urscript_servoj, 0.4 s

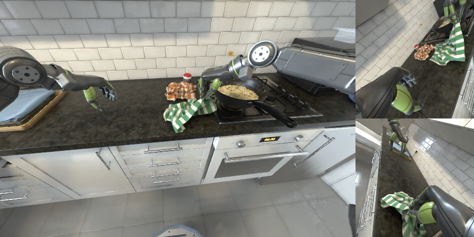R joints 119 52 -109 96 121 -45 -19, 532 -151 1087, 13 17 -98, 56 80 22, 0, tips 15 38 125, 21 51 126, 4 51 127, -12 47 122, -28 49 110. L joints 85 61 -60 108 82 -70 17, 517 222 1085, 15 -9 -98, -85 49 -17, 42, tips 15 -18 124, 21 -75 126, 4 -75 126, -13 -76 122, -28 -78 110. Torso joints 382. Base. Head -5 42. Camera 106 -7 1357, 74 -7 -67, -9 -100 0
servoj([2.0757, 0.9058, -1.8980, 1.6793, 2.1198, -0.7782, -0.3316]) # right
rq_move(255) # right
set_thumb([0.015, 0.038, 0.125]) # right
set_index([0.021, 0.051, 0.126]) # right
set_middle([0.004, 0.051, 0.127]) # right
set_ring([-0.012, 0.047, 0.122]) # right
set_little([-0.028, 0.049, 0.110]) # right
servoj([1.4851, 1.0572, -1.0548, 1.8822, 1.4310, -1.2139, 0.3000]) # left
rq_move(144) # left
set_thumb([0.015, -0.018, 0.124]) # left
set_index([0.021, -0.075, 0.126]) # left
set_middle([0.004, -0.075, 0.126]) # left
set_ring([-0.013, -0.076, 0.122]) # left
set_little([-0.028, -0.078, 0.110]) # left
set_torso([0.382])
set_base([0.000, 0.000, 0.0000])
set_head([-0.0877, 0.7337])

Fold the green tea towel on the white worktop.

servoj([2.0782, 0.9029, -1.8946, 1.6757, 2.1214, -0.7843, -0.3302]) # right
set_thumb([0.019, 0.077, 0.106]) # right
set_index([0.018, 0.028, 0.115]) # right
set_middle([0.005, 0.040, 0.120]) # right
set_ring([-0.012, 0.048, 0.122]) # right
rq_move(143) # left
set_middle([0.004, -0.076, 0.126]) # left
set_head([-0.0906, 0.7354])
